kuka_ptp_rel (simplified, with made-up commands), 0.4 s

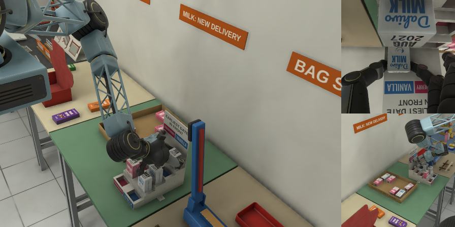R joints -34 104 -37 123 9 -86 -33, 595 -126 153, 83 -2 -56, 6 100 4, 42, tips 0 -34 175, 30 104 172, 0 32 179, -30 104 172. Torso joints 893. Camera -39 -698 925, 59 57 -57, 73 -67 8

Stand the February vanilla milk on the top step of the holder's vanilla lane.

PTP_REL {A1 0.01, A2 -0.03, A3 -0.08, A4 -0.01, A5 -0.08, A6 0.05, A7 0.05}
GRIP(40.0)
SET_thumb({thumb_x 0.0, thumb_y -4.2, thumb_z 1.1})
SET_middle({middle_x 0.0, middle_y 6.7, middle_z 1.5})
SET_ring({ring_x 0.0, ring_y 0.6, ring_z 0.4})
